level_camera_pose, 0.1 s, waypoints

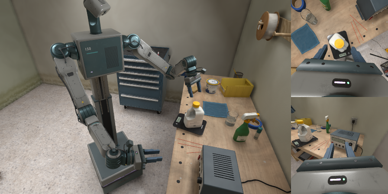R 57 678 523, 97 15 19, 21 -12 -97, 36. L 327 604 956, 27 93 -26, -76 4 -65, 78. Camera 1768, 0 55 83, 100 0 0
R514670381597515519521488403036 L582651489527593474424504435078

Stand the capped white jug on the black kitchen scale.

L582650489528593474424504435078
